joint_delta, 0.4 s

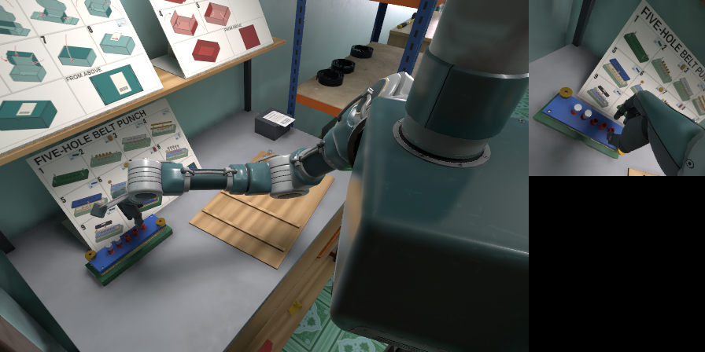R joints 30 23 -36 91 5 -82 55, 608 -150 109, 0 0 -100, 92 -38 0, 15, tips 15 26 124, 15 68 126, 6 44 74, -9 40 66, -21 39 59. Torso joints 814. Base. Camera 141 264 736, 20 -73 -66, -96 -29 3

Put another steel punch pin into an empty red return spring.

R401622580601553514496501t500500500i500500500m500500500r500500500l500500500 B500500500
